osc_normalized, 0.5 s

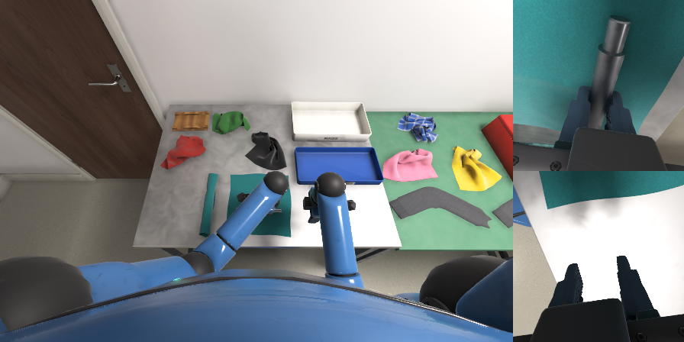R 366 -195 92, 0 0 -100, 100 -3 0, 40. L 400 -11 44, 0 21 -98, -100 3 0, 22. Base. Head 0 60. Camera 97 0 865, 50 0 -87, 0 -100 0

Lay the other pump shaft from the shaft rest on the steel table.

[-0.124, 0.027, -0.061, 0.000, 0.000, 0.000, 0.15, -0.007, -0.006, -0.109, 0.000, 0.000, 0.000, 1.00, 0.000, 0.000, 0.000, 0.000, 0.000]
